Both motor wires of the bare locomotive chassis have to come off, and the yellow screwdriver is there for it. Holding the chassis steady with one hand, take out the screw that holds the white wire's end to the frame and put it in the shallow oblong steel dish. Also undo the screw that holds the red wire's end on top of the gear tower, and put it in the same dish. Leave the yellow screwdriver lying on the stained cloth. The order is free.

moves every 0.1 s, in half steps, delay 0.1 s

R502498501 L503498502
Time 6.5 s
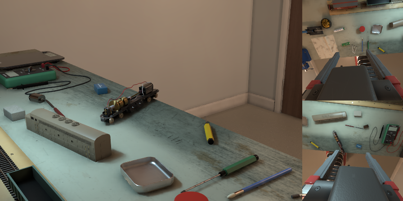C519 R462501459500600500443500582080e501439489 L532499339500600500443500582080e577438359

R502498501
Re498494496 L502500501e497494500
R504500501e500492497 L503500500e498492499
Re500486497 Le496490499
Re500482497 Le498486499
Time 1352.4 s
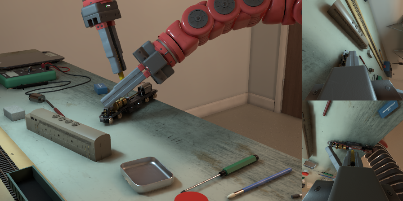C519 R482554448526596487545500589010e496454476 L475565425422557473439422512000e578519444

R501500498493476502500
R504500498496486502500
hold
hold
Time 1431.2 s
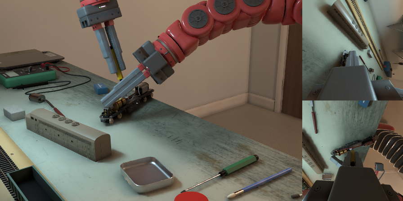C519 R481554448527596488578486561010e502471483 L475565425422557473439422512000e578519444

hold
hold
hold
R503500500496488502500
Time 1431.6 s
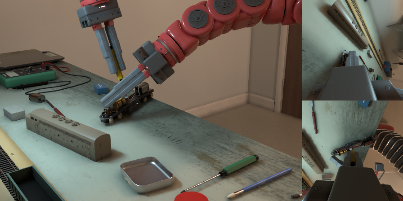C519 R481554448527596488578486561010e502471483 L475565425422557473439422512000e578519444

R504500498495478503500
R504500498495478503500
R504500498496486502500
hold
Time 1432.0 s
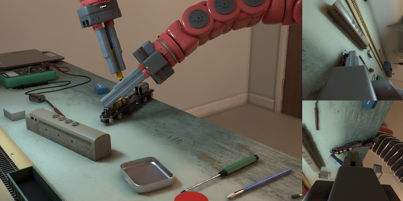C519 R481554448527596488572489569010e501471483 L475565425422557473439422512000e578519444

hold
hold
R504500498496488502500
R503500500493478502500
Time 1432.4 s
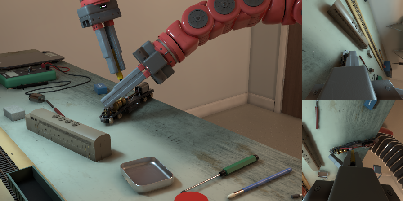C519 R481554448527596488571489570010e501471483 L475565425422557473439422512000e578519444

R503500500493478502500
R504500498496486502500
hold
hold
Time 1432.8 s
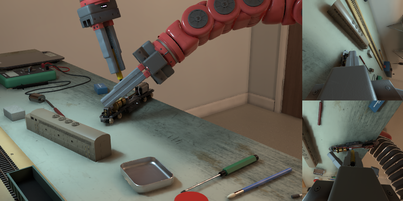C519 R481554448527596487563492577010e501471483 L475565425422557473439422512000e578519444

hold
R504500498496488502500
R504500498495478503500
R504500498495478503500
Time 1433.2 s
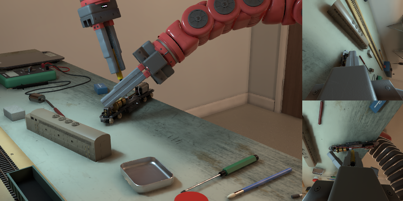C519 R481554448526596487561494579010e501470483 L475565425422557473439422512000e578519444

R504500498496486502500
hold
hold
hold
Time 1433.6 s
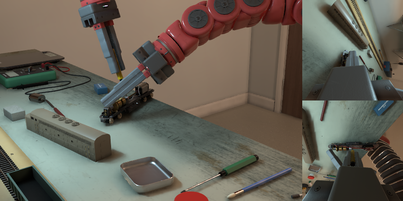C519 R481554448526596487555496584010e501470484 L475565425422557473439422512000e578519444

R503500500496488502500
R504500498495478503500
R504500498495478503500
hold
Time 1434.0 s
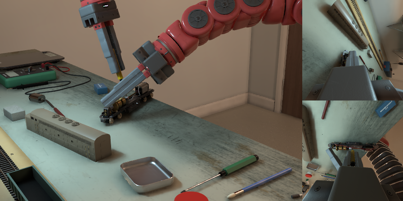C519 R482554448526596487549499587010e501470484 L475565425422557473439422512000e578519444

hold
hold
hold
R506500499496488502500
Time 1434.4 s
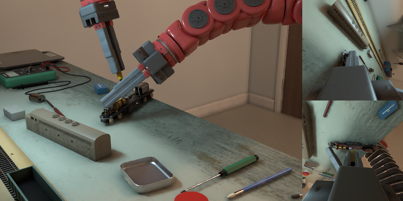C519 R482554448526596487546500589010e502470484 L475565425422557473439422512000e578519444

R503500500493478502500
R503500500493478502500
hold
hold
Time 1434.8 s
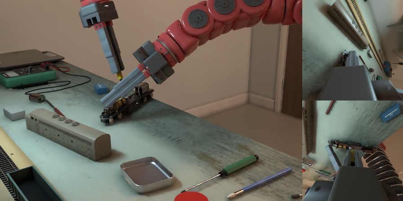C519 R481554448527595486537503593010e501470484 L475565425422557473439422512000e578519444

hold
R505500497502498501500
hold
R504500498499492502500
